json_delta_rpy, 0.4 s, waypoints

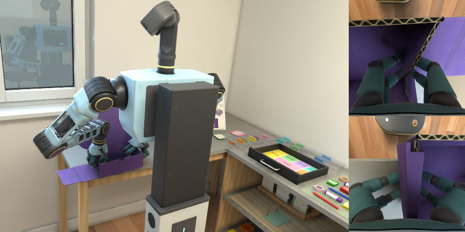R 400 -61 793, -4 21 -98, -4 98 21, 33, tips 19 -19 110, 19 31 114, -19 32 116, -19 -19 110. L 401 135 803, 15 0 -99, 0 100 0, 0, tips 19 3 127, 19 -12 129, -19 -6 129, -19 9 129. Base. Camera -885 557 1542, 79 -52 -32, -52 -85 9

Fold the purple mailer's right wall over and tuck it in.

{"right": {"position": {"x": 0.0, "y": -3.1, "z": 0.8}, "rotation": {"roll": -6.6, "pitch": 1.4, "yaw": 0.1}, "grip": 0.00, "thumb": {"thumb_x": 0.0, "thumb_y": 16.5, "thumb_z": -9.7}, "index": {"index_x": 0.0, "index_y": -25.0, "index_z": -13.1}, "middle": {"middle_x": 0.0, "middle_y": -25.0, "middle_z": -14.3}, "ring": {"ring_x": 0.0, "ring_y": 21.5, "ring_z": -14.9}}, "left": {"position": {"x": -0.5, "y": -0.5, "z": -2.5}, "rotation": {"roll": 0.1, "pitch": 0.2, "yaw": 0.0}, "thumb": {"thumb_x": 0.6, "thumb_y": -12.1, "thumb_z": -7.1}, "index": {"index_x": 0.0, "index_y": 11.7, "index_z": -4.4}, "middle": {"middle_x": 0.0, "middle_y": 10.6, "middle_z": -5.3}, "ring": {"ring_x": 0.0, "ring_y": -11.3, "ring_z": -5.0}}}
